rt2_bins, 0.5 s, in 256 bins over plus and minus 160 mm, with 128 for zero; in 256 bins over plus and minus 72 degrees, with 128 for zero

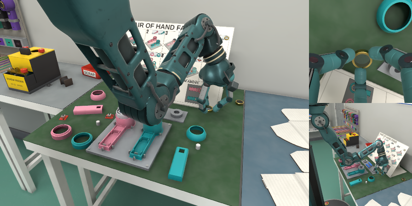R 499 28 64, -1 5 -100, -48 88 5, 25, tips 0 -18 152, 19 11 152, -19 11 152. Base. Camera -22 -266 422, 59 62 -51, 72 -69 0

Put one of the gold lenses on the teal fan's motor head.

0 34 181 146 124 126 173 237 128 128 128 128 128 128 128 128 128 128 128 128
